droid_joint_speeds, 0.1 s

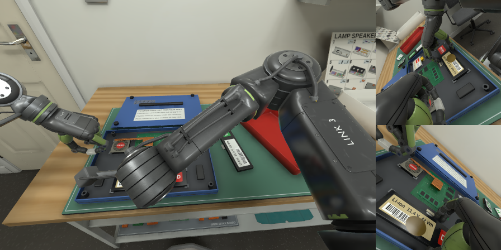R joints 105 4 -95 127 69 -99 125, 322 43 817, 0 0 -100, 100 -5 0, 57, tips 15 11 125, 24 83 126, 6 83 125, -10 40 66, -22 39 60. L joints 74 63 -59 106 117 -84 -49, 398 225 854, 0 0 -100, 5 100 -1, 10, tips 17 -29 107, 18 -63 109, 6 -45 63, -10 -43 56, -22 -42 51. Torso joints 233. Base. Head -7 43. Camera 104 -8 1207, 72 -9 -68, -12 -99 0

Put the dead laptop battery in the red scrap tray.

[0.00, 0.00, 0.00, 0.00, 0.00, 0.00, 0.00, 0.41, 0.000, 0.000, 0.000, 0.000, 0.000, 0.000, 0.000, 0.000, 0.000, 0.000, 0.000, 0.000, 0.000, 0.000, 0.000, 0.00, 0.00, 0.00, 0.00, 0.00, 0.00, 0.00, 1.00, 0.000, 0.000, 0.000, 0.000, 0.000, 0.000, 0.000, 0.000, 0.000, 0.000, 0.000, 0.000, 0.000, 0.000, 0.000, 0.000, 0.000, 0.000, 0.00, 0.00, 0.00]
